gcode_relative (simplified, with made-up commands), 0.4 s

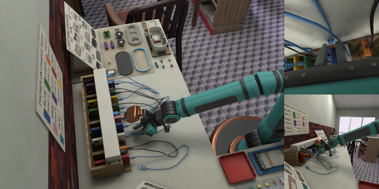R 716 -244 877, 67 -25 -70, 35 94 0, 21. Camera 889 310 1964, -21 -55 -81, -92 39 -3

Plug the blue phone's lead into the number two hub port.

G91 G1 X2.0 Y-1.4 Z-0.2 A0.0 B0.0 C0.0 S26.0
